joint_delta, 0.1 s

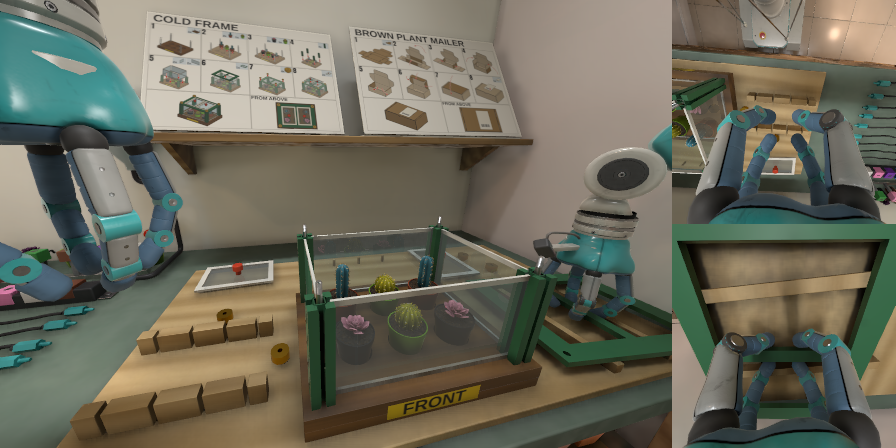R joints 91 87 -123 105 -82 49 -100, 385 -476 872, 0 0 -100, 62 -79 0, 32, tips 0 -23 123, 22 0 123, 0 23 123, -23 0 123. L joints 99 47 -79 122 -78 82 -127, 333 99 1040, 0 0 -100, -75 66 0, 29, tips 0 21 123, 21 0 123, 0 -21 123, -21 0 123. Torso joints 470. Base. Camera 167 -21 1109, 93 -22 -29, -23 -97 0

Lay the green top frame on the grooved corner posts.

R500500500500500500500491t500505500i494500500m500495500r506500500 L500500500500500500500501t500500500i500500500m500500500r500500500 B500500500
